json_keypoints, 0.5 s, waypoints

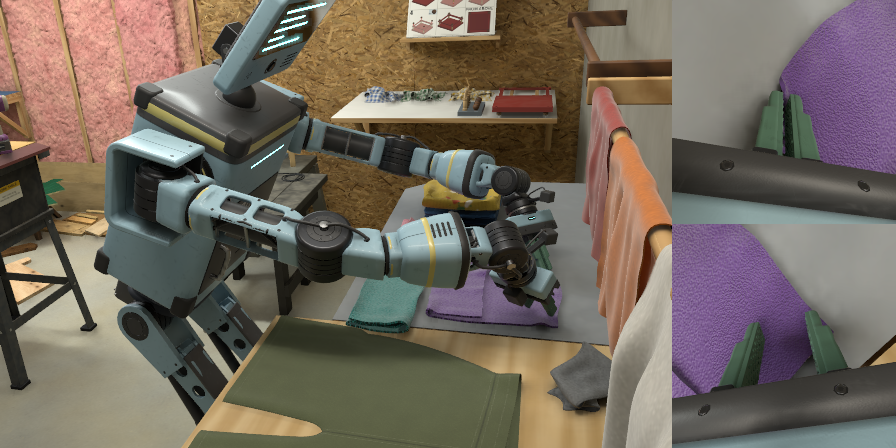R 740 -67 872, 30 52 -80, 87 -50 0, 39. L 741 133 859, 41 -52 -75, -79 -61 0, 5. Base. Camera 760 -1219 1512, -32 87 -38, 94 32 -7
{"right": {"points": [704.2, -129.2, 968.2, 714.6, -52.2, 872.1, 765.9, -81.7, 872.3]}, "left": {"points": [692.1, 195.7, 948.7, 731.3, 125.8, 858.5, 750.8, 140.9, 858.6]}, "base": [0.0, 0.0, 0.000]}

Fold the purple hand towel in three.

{"right": {"points": [704.9, -129.4, 960.7, 715.2, -52.4, 864.6, 766.6, -81.9, 864.8]}, "left": {"points": [692.0, 195.4, 944.6, 729.9, 125.5, 853.8, 750.6, 141.5, 853.8]}, "base": [0.0, 0.1, 0.000]}
